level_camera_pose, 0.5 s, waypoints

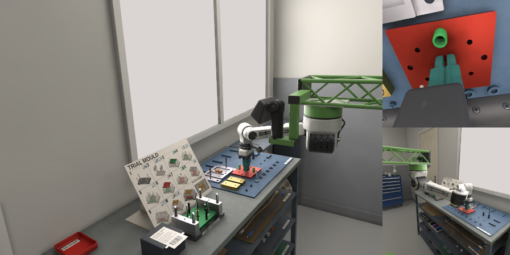R 270 680 1549, 1 100 1, 59 -1 81, 5. Base. Camera 717, -2 26 96, 100 6 0
R567670637501600501559499581005 B500500500

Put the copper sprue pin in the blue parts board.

R568670637500600501559499581020
